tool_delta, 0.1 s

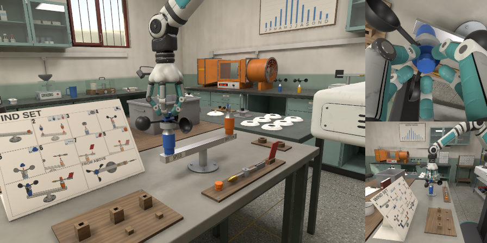R -52 136 755, 0 100 0, 99 0 15, 36, tips 0 -26 147, 24 -8 146, 15 21 147, -15 21 147, -25 -8 146. Base. Camera 380, -1 22 97, 100 3 0

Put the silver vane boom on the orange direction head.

R500499478500500500501t500500500i501500500m500500500r500500500l500500500 B500500500
